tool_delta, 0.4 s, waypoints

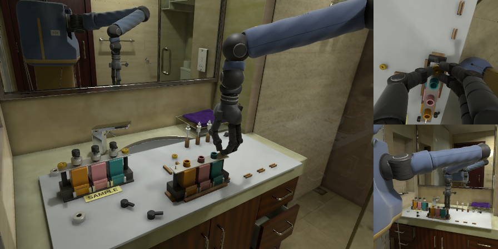R 160 403 804, 0 100 0, 66 0 -76, 11, tips 0 -17 175, 15 16 177, -15 16 177. Base. Camera 1348, 2 37 93, 100 -6 0

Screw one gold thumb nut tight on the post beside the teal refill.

R502501502500500590489t500513495i500489496m500489496 B500500500
